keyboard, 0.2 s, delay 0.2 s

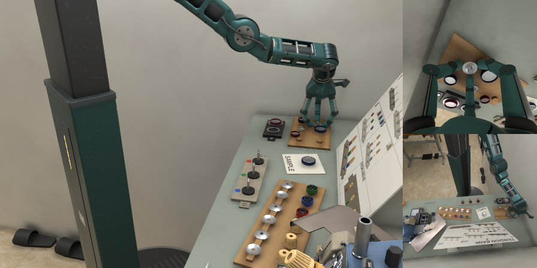R 362 510 1158, 0 100 0, -22 0 -98, 35, tips 0 -26 153, 22 13 153, -22 13 153. Base. Camera 534, -2 42 91, 100 4 0

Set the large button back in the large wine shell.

> x14 thumb 0 3 0 index -2 -1 0 middle 2 0 0
